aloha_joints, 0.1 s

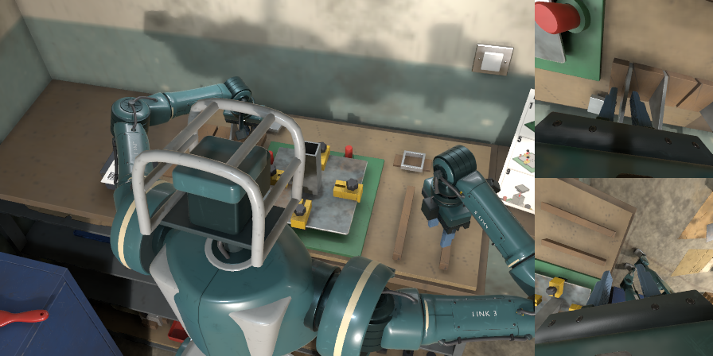R joints 78 64 -61 123 -84 108 103, 364 -268 222, 0 0 -100, -70 -71 0, 44. L joints 91 46 -109 75 -96 60 -137, 596 334 66, 27 5 -96, -19 98 0, 24. Torso joints 484. Base. Camera -409 -383 1280, 54 37 -76, 47 -88 -9
[1.582, 0.810, -1.901, 1.313, -1.675, 1.047, -2.383, 0.22, 1.353, 1.122, -1.063, 2.152, -1.474, 1.880, 1.797, 0.40, 0.484, 0.000, 0.000, 0.000]

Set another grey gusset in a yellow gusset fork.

[1.568, 0.807, -1.903, 1.308, -1.683, 1.031, -2.379, 0.22, 1.353, 1.123, -1.063, 2.152, -1.474, 1.880, 1.797, 0.40, 0.484, 0.000, 0.000, 0.000]
